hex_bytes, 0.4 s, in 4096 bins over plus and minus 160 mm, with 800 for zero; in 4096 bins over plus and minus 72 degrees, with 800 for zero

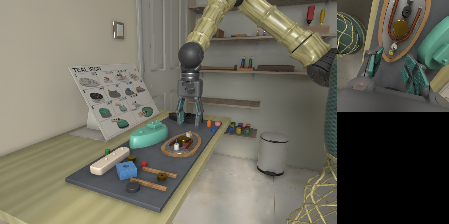R 78 225 750, 0 100 0, -93 0 37, 56. Camera 306, 0 25 97, 100 0 0

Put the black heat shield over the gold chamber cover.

4C69907807FE80355F190
